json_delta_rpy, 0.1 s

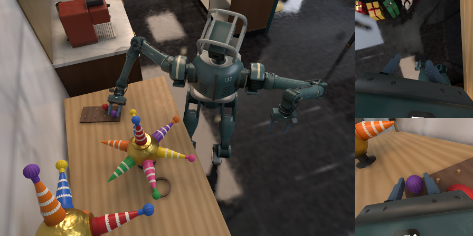R 208 -624 51, 92 -6 -38, -6 -100 1, 50. L 335 337 269, 25 0 -97, 0 -100 0, 66. Base. Camera 1094 -51 1334, -58 -10 -81, -15 99 -1

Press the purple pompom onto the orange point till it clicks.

{"right": {"grip": 0.29}}
